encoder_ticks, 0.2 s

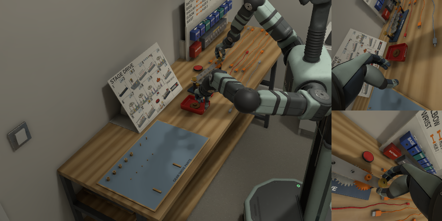R joints 142 11 -40 119 -3 10 23, 403 -508 102, -1 0 -100, 55 -83 -1, 29, tips 13 19 105, 20 60 105, 5 60 105, -9 34 55. L joints 110 24 73 100 42 -6 -71, 496 -23 139, 0 0 -100, -45 89 0, 40, tips 13 -13 105, 20 -65 105, 6 -66 106, -9 -34 55. Torso joints 743. Base. Camera 479 1378 1203, 11 -78 -62, -99 -9 -7
3659,2174,1588,3402,2012,2165,2314,29,13,19,105,20,60,105,5,60,105,-9,34,55,3302,2318,2882,3182,2527,1976,1243,40,13,-13,105,20,-65,105,6,-66,106,-9,-34,55,743,0,0,2048

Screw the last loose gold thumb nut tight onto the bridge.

3711,2286,1504,3382,1799,2178,1910,29,12,19,105,20,59,105,5,60,105,-8,34,55,3302,2317,2882,3181,2527,1976,1243,41,13,-12,105,20,-66,105,6,-66,106,-9,-34,55,743,0,0,2048
